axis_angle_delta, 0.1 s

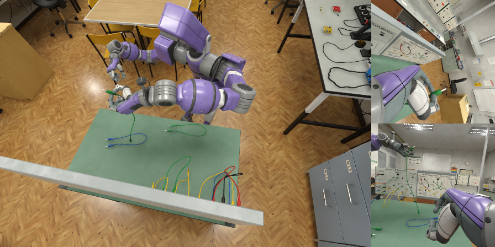R 377 -345 232, 22 62 -75, 88 20 42, 9, tips 18 30 106, 18 65 108, 6 43 74, -10 40 66. L 575 -31 531, -8 -99 -7, -85 4 52, 1, tips 18 -34 107, 18 -55 109, 7 -46 62, -11 -44 55. Base. Camera 731 443 1018, -37 -32 -87, -59 80 -4

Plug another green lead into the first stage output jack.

right position: 0.0 0.0 0.0; gripper: 0.9; thumb: 0.0 0.0 0.0; index: 0.0 0.0 0.0; middle: 0.0 0.0 0.0; ring: 0.0 0.0 0.0
left position: 0.0 0.0 0.0; gripper: 0.0; thumb: 0.2 -1.2 -0.6; index: 0.4 1.3 -0.9; middle: 0.0 0.0 0.0; ring: 0.0 0.0 0.0
base: 0.0 0.0 0.0
